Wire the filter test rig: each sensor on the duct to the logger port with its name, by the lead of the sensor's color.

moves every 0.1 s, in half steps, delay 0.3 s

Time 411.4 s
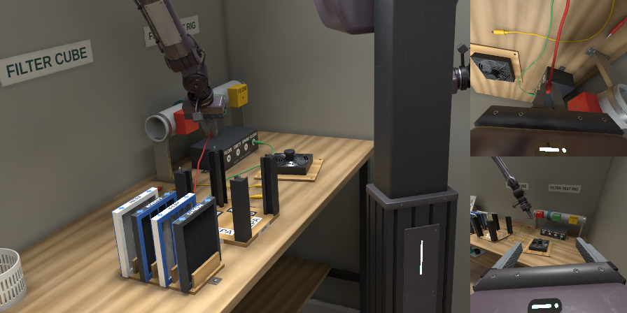C519 R618594656402507517516483597110e706516610 L478617646508587549401501515011e450498566

L571524565500436500500e594666537
L571540560500434500500e593630563
L566552549500434500500e580592584
L552566537500436500500
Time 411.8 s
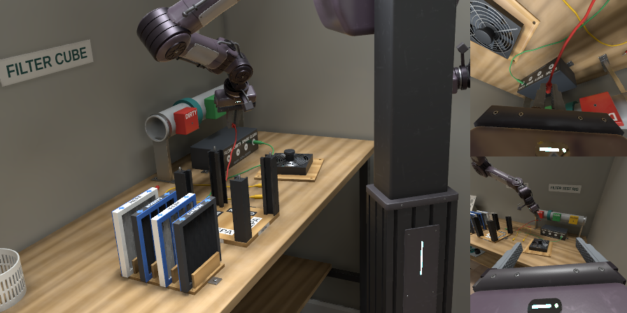C519 R618594655402507517516482597110e706516610 L493617661484587548405501467011e461535559

L536576528500440500500
L521576522502452501500
L506568516502466501500
L490554510500480500500
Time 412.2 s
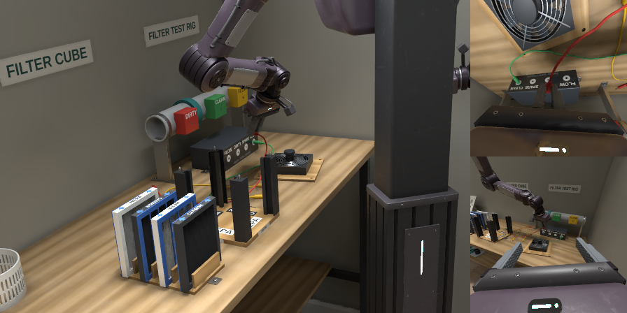C519 R618594656402507517516483597110e706516610 L507630672464587534432500426011e479557576

L483540507
L479524509501498498500
L479514509
L483506507
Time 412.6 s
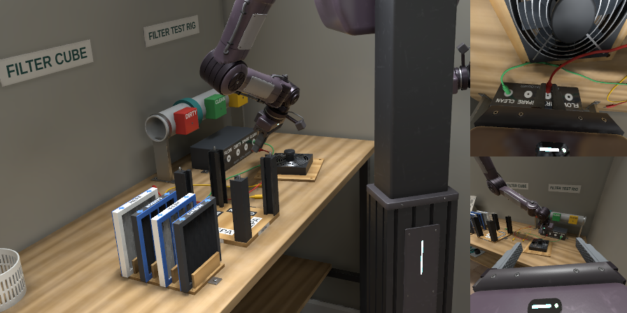C519 R618594656402507517516483597110e706516610 L508644676456586525451500413011e490562588

L488502504500500500500
L492500501
L496498499
hold
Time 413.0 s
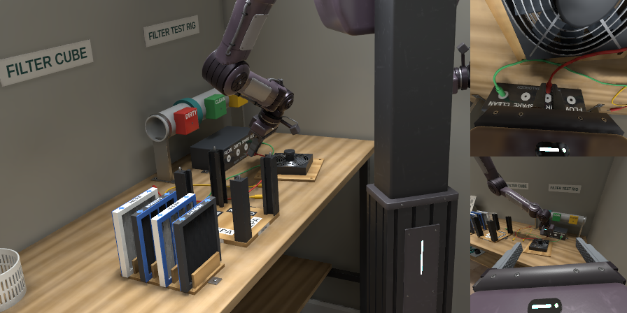C519 R618594655402507517516483597110e706516610 L504647678456587525451500413011e491563590

L497498498
hold
hold
hold
hold
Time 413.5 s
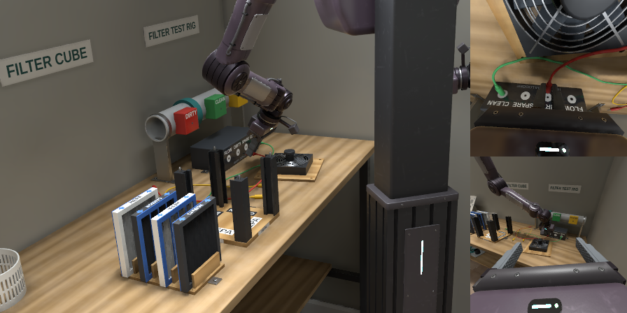C519 R618594656402507517516483597110e706516610 L503647678456587525451500413011e491563590

hold
L497500498
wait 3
L496498499500500503500
L492496501504500505500
L489494502
L490496503503500502500
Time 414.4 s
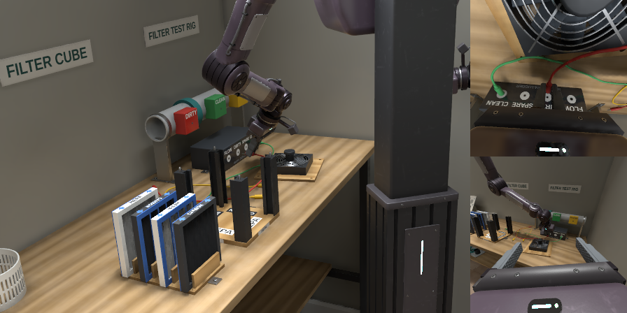C519 R618594656402507517516483597110e706516610 L503647678456587525451500413011e491563590

L490498503
L490498503
L492498501
L492498501
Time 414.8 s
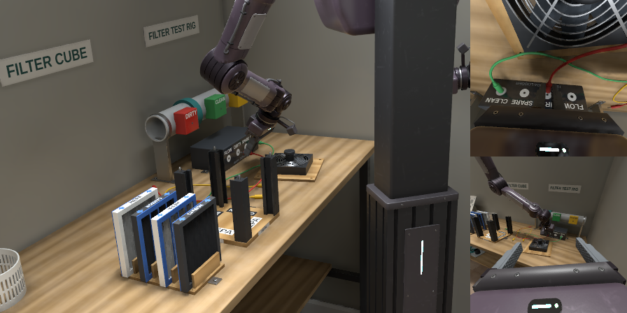C519 R618594656402507517516483597110e706516610 L501646679454585526451500413011e490562591

L488500504
L480498508500500503500
L472496512
L470496515502498504500
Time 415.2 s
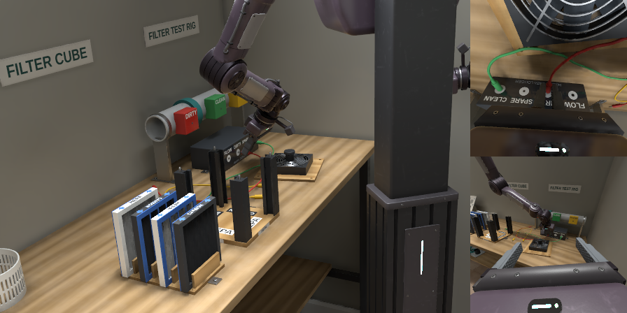C519 R618594656402507517516483597110e706516610 L499646680454585526451500413011e490562591

L472494512504498505500
L471492514
L475494512
L478498511
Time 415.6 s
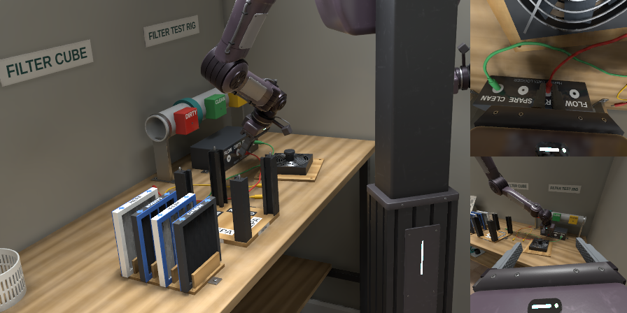C519 R618594655402507517516483597110e706516610 L497646681453585526451499413011e490562591

L481498506
L488496504503498502500
L497496498503498500500
L505496493501498498500
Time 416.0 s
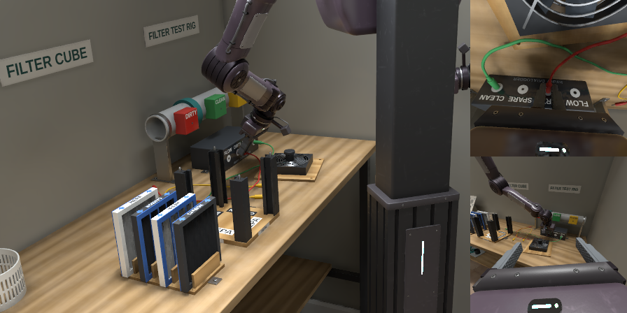C519 R618594655402507517516482597110e706516610 L496646682453584526450499413011e490561592

L506496492
L506496492
hold
hold
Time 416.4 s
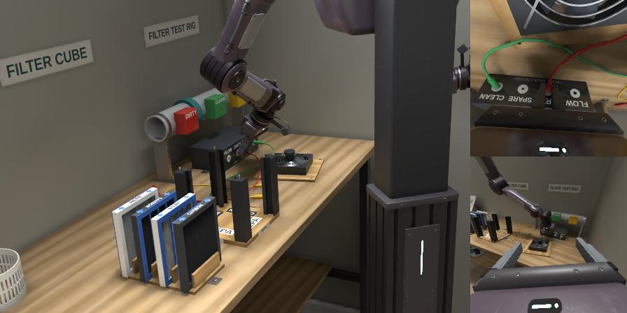C519 R618594656402507517516483597110e706516610 L496646682453584526451500413011e490562591

L506496492500500500510
hold
hold
hold
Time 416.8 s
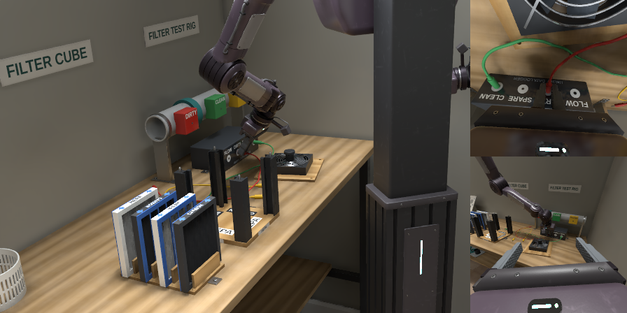C519 R618594656402507517516483597110e706516610 L496646682453584527451501413011e490562591

hold
hold
L497500500498500499511
L502492497
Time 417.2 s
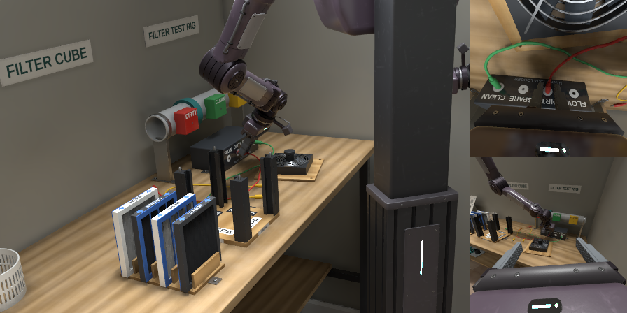C519 R618594655402507517516482597110e706516610 L498646681453584527451501413021e489561591

L510482490500500500500
L519470487502504501500
L525462486500512500500e479490492
L533462484500526500500
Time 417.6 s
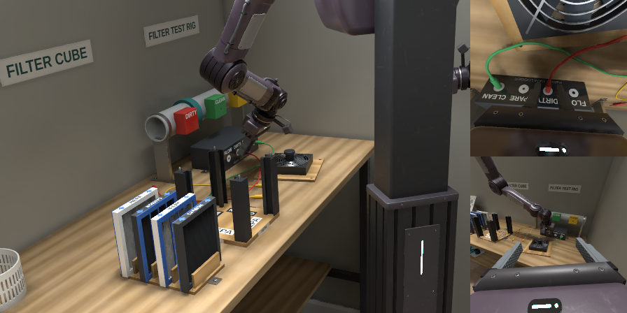C519 R618594656402507517516483597110e706516610 L498645680454585526451500413032e490562590

L536466484500540500500
L538472481498552499500
L538476473498562499500
L538480468500566500500
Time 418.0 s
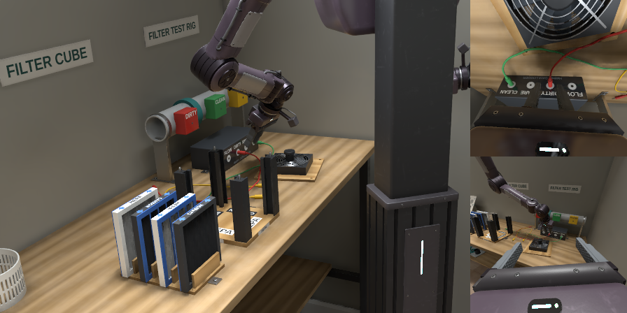C519 R618594655402507517516483597110e706516610 L505637677458584533439500421032e485559588

L534484463500566500500
L529486459498568499500
L527488455498568499500e451446483
L523490450498568499500e453442487
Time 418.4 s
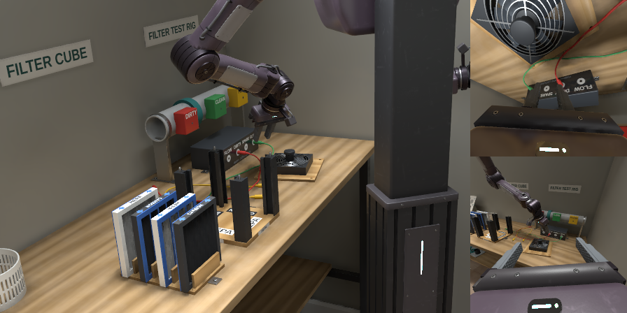C519 R618594656402507517516483597110e706516610 L512633673474585546413500451032e474552581

L519492449498568499500
L515494447498566499500
L510496444500566500500
L506498443500568500500
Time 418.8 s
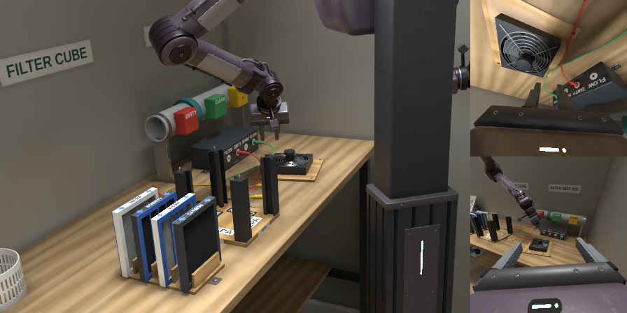C519 R618594656402507517516483597110e706516610 L519630662504585552400500508032e463541577

L503500443497568500500
L499504443497568500500
L493506444500568500500
L486508444500568500500
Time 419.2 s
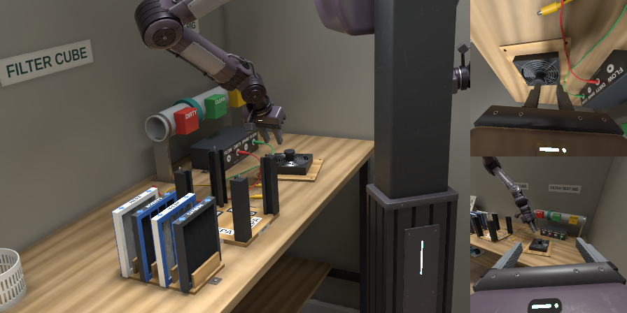C519 R618594655402507517516483597110e706516610 L521629650528586543417500556032e457530573

L481510447500568500500
L476514451499566502500
L472516456499566502500
L472522463499560502500
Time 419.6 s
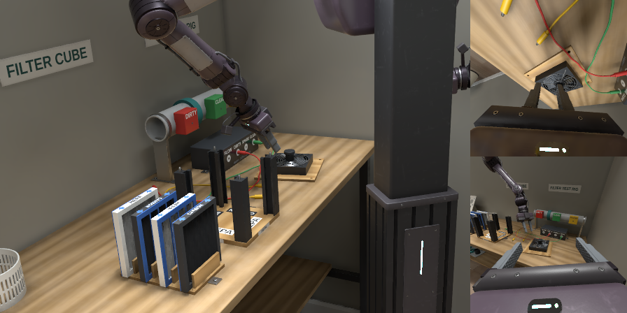C519 R618594656402507517516483597110e706516610 L520631638546586523456500590032e454524573

L473526469500552500500
L481532479500538500500
L486534488499522502500
L495530494500510500500
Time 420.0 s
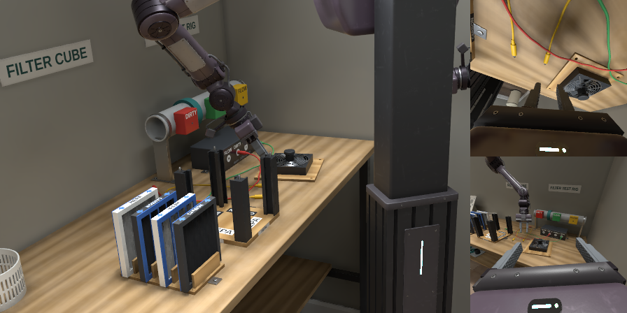C519 R618594656402507517516483597110e706516610 L514635629550587499501500600032e455525577

L498522496
L498512499
hold
hold
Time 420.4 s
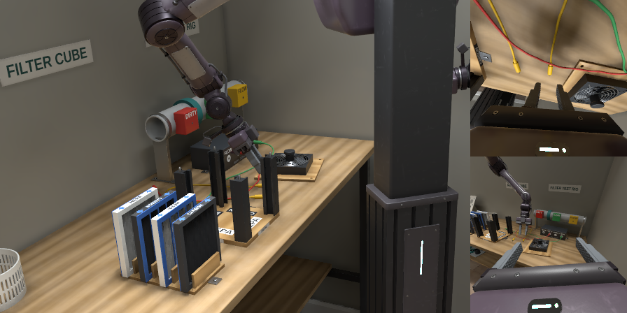C519 R618594656402507517516483597110e706516610 L511642627550586491517500599032e457530582

hold
hold
L500500497
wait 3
L498512499500500503486
L497524500e507510515
L497534500500498500500
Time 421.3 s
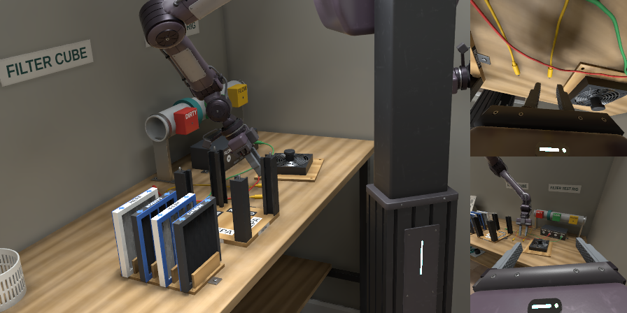C519 R618594656402507517516483597110e706516610 L511643627550586492516500599032e458531582

L497536500
L500530497
L498520499
L498512499
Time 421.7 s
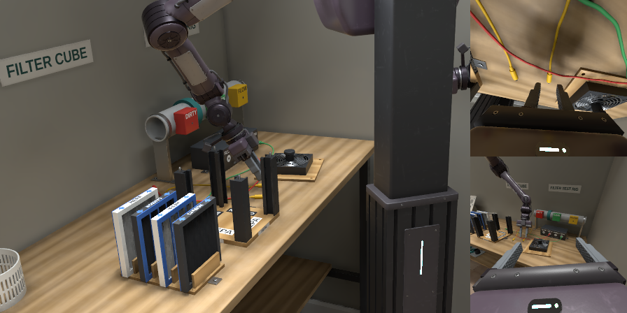C519 R618594655402507517516483597110e706516610 L510648627549587492516500599032e459533584

L501506498
hold
hold
L500498497500500500482
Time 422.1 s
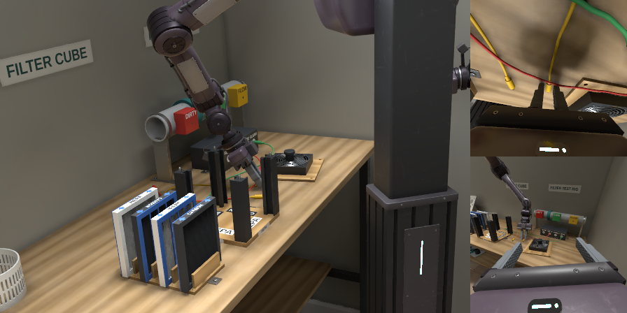C519 R618594656402507517516483597110e706516610 L510653627549587492516500599018e461536586

hold
hold
hold
hold
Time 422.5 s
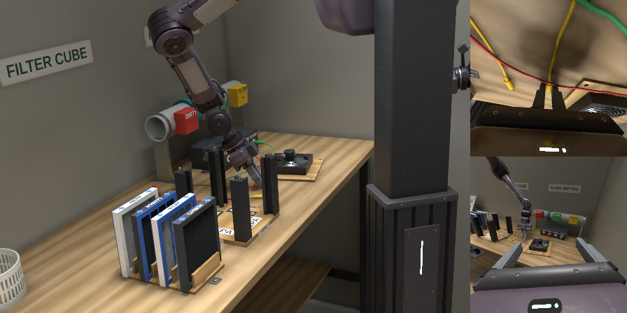C519 R618594656402507517516483597110e706516610 L510653627549587492516500599012e461536586

hold
L500488500
L501474498501500498500
L504456501499500492500
L510438503495498482500
L520422509495494472500
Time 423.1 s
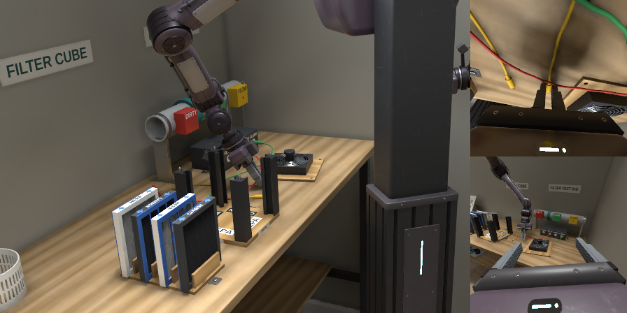C519 R618594656402507517516483597110e706516610 L510651628549587492516500599010e461536585

L524414517497490466500
L524420525498478474500
L521436529500462490500
L514456529500450507500
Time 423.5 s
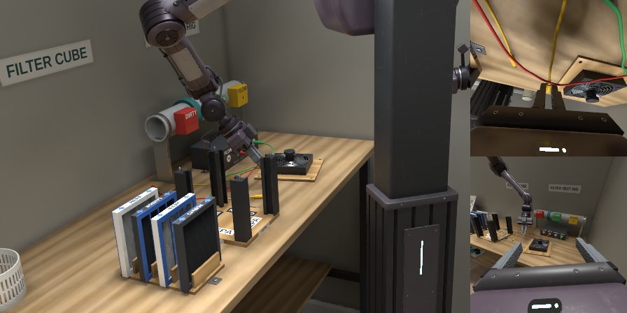C519 R618594656402507517516483597110e706516610 L513637629562578492512500599010e458530583

L505472531497444518500
L500482532495440521500
L497490532493438520500
L496494534493436517500
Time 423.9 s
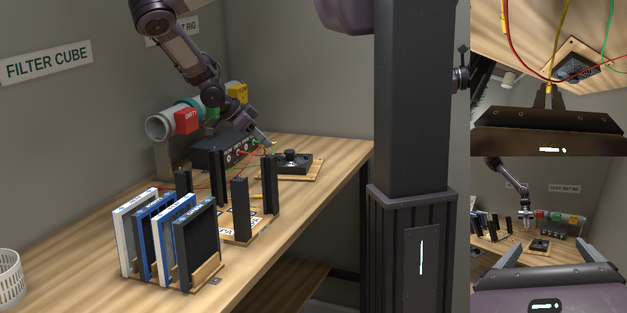C519 R618594655402507517516483597110e706516610 L517625636564576511482501598010e454523575

L494498533494436513500
L493502534495436507500
L491506533495434504500
L491510530499434502500
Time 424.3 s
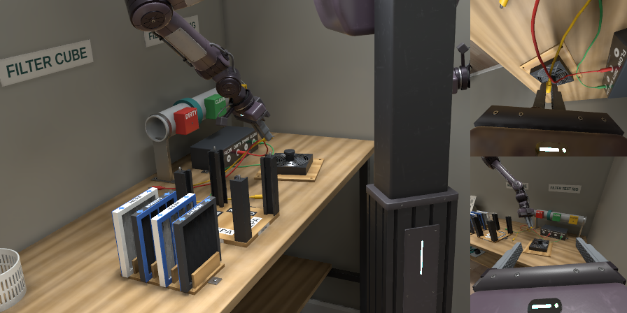C519 R618594655402507517516483597110e706516610 L516623642545584530444501583010e453519571

L488512528500434500500e513532509
L486514527500434500500
L484516526500436500500
L484518523500434500500
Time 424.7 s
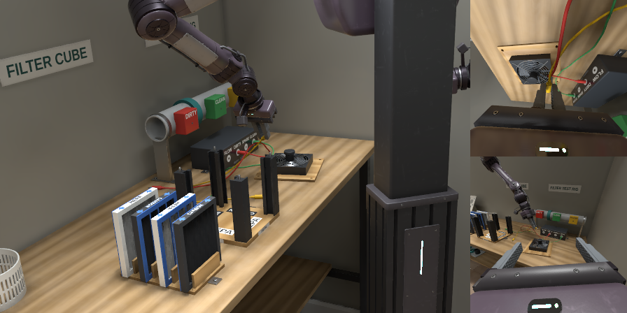C519 R618594656402507517516483597110e706516610 L515624650523587544411500546010e454524571

L483518520502434501500
L480520518500434503500
L480520515500434500500
L479520512500436500500
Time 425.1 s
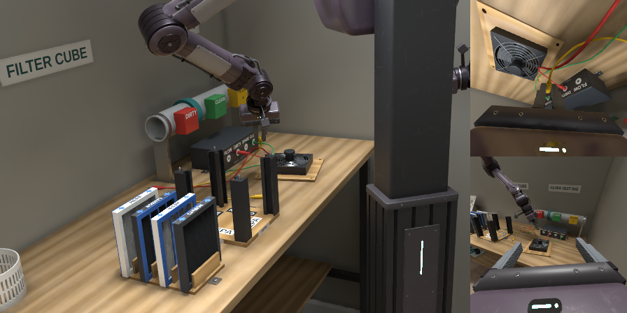C519 R618594656402507517516483597110e706516610 L511629657496587549400501491010e459533573

L477522508500436500500
L477524505500436500500
L477524505500442500500
L477528505500454500500
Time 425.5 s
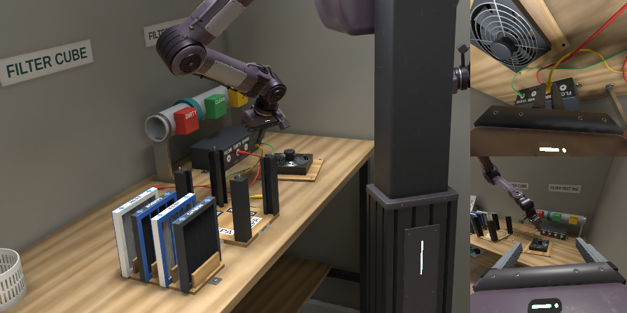C519 R618594656402507517516483597110e706516610 L506633660473587541417500445010e467546574

L477530505502466501500
L477530508502482501500
L476528510500494500500
L476520510500498500500e504502512
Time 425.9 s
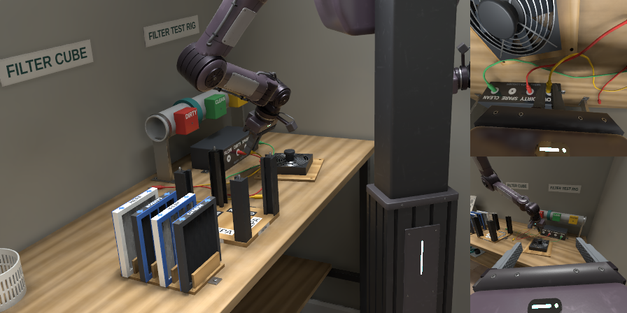C519 R618594656402507517516483597110e706516610 L501640662459587527446500416010e478556576

L480510508
L483504507
L489502505
L493500503
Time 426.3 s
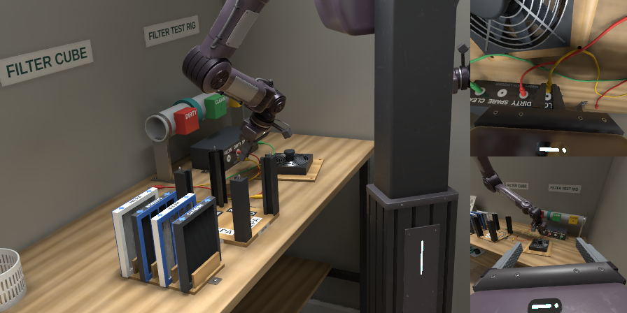C519 R618594656402507517516483597110e706516610 L496645664456587525451500413010e481558579

hold
hold
hold
hold
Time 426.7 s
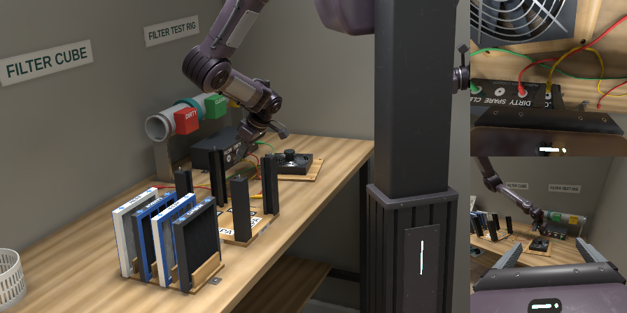C519 R618594656402507517516483597110e706516610 L494646665457587525450500413010e481558580

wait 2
L494498501
L492498501
L490500503
L489500502
L489498505
L490500503
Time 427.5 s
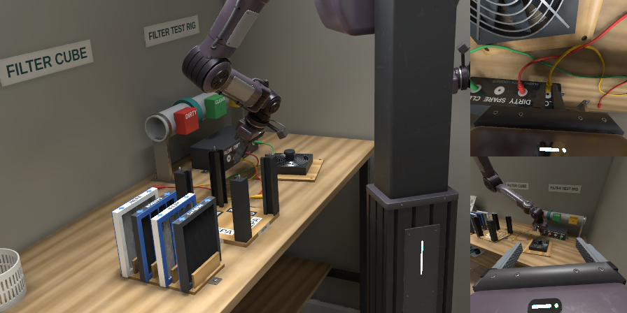C519 R618594656402507517516483597110e706516610 L493645666457587525450500413010e481558580

L492500501
L492498501
L490498503
L485498507502500501500
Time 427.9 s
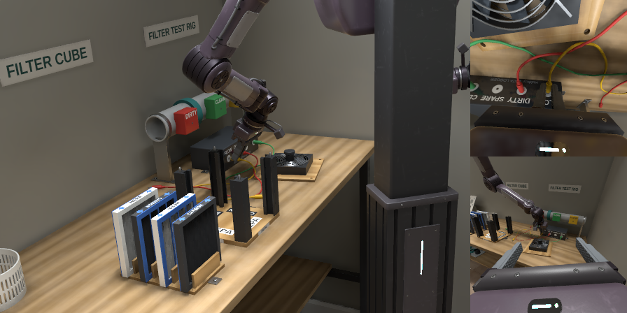C519 R618594656402507517516483597110e706516610 L491646667457587525450500413010e481558580

L478498511502500504500
L471496514
L470494515504498505500
L471492514
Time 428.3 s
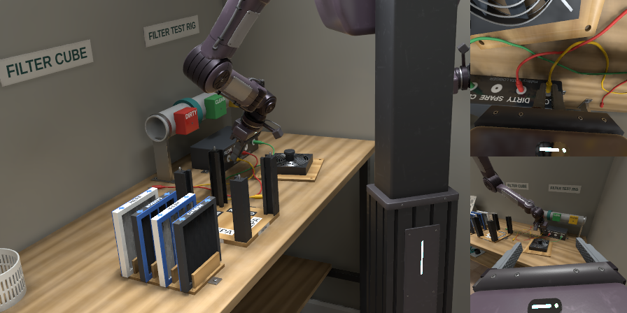C519 R618594655402507517516483597110e706516610 L491646668457587525450500413010e481558580

L474496513
L474498513
L478498511505498503500
L484496506503498502500
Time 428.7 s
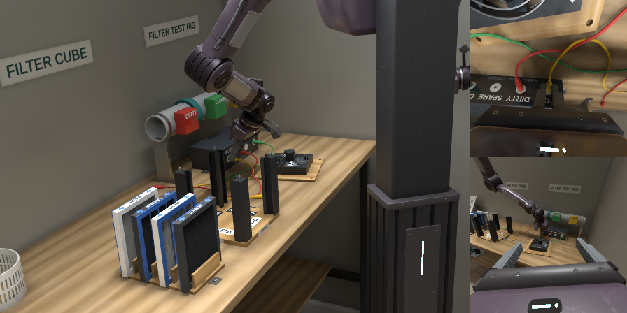C519 R618594655402507517516483597110e706516610 L489646668457587524450499414010e481558580

L494498501502498501500
L502498497
L503498495502500501500
hold
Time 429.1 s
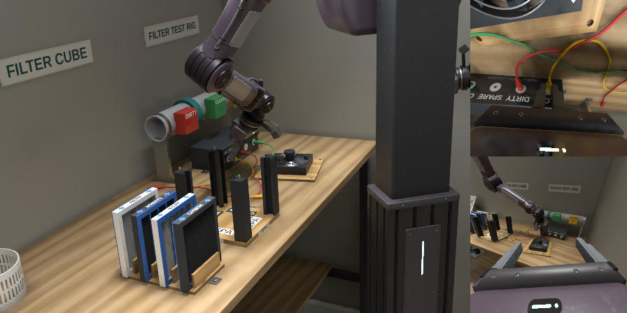C519 R618594656402507517516483597110e706516610 L489646668457587524450499413010e481558580

hold
hold
L503498495500500500510
hold
